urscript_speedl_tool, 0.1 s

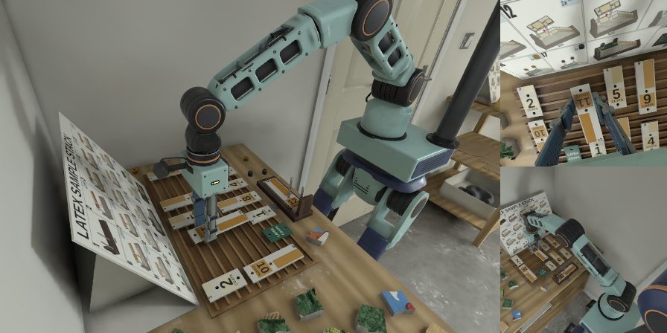R -72 474 469, 0 100 -1, -56 0 83, 41. Base. Camera 533, 4 55 84, 100 -7 0

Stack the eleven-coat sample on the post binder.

speedl(in_tool([-0.103, -0.016, -0.059, 0.02, -0.02, -0.74]), a=5)
rq_move(196)
set_base([0.000, 0.000, 0.00])
